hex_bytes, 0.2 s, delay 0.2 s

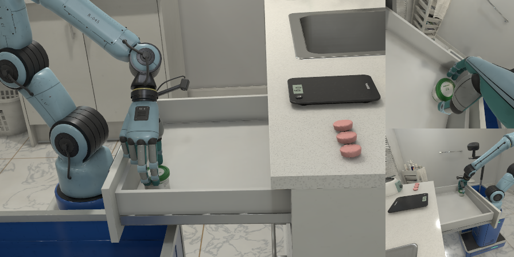R -153 662 1171, 0 100 -1, -13 0 -99, 76, tips 18 8 148, 29 103 149, 8 102 149, -12 49 76, -25 47 70. Camera 724, -4 43 90, 100 9 0

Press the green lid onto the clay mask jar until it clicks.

8017FF7EB80080080069E8017F3801800800800800800800800800800800800800
